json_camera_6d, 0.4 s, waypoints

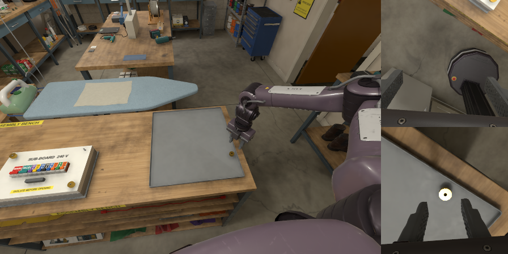R 216 77 781, 0 66 75, 70 54 -47, 44. L -512 199 322, 0 66 75, 84 -41 36, 110. Base. Head -21 49. Camera 1595, 0 -66 -75
{"right": {"position": [0.216, 0.077, 0.781], "rotation": [0.715, -0.525, 0.461, 0.699, 0.537, -0.472], "gripper": 0.044}, "left": {"position": [-0.512, 0.199, 0.322], "rotation": [-0.547, -0.630, 0.551, 0.837, -0.412, 0.360], "gripper": 0.110}, "base": [0.000, 0.000, 0.000], "head": [-0.359, 0.850]}

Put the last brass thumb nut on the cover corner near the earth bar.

{"right": {"position": [0.210, 0.119, 0.818], "rotation": [0.716, -0.525, 0.461, 0.698, 0.537, -0.473], "gripper": 0.038}, "left": {"position": [-0.513, 0.198, 0.323], "rotation": [-0.547, -0.629, 0.552, 0.837, -0.412, 0.360], "gripper": 0.110}, "base": [0.000, 0.000, 0.000], "head": [-0.359, 0.850]}
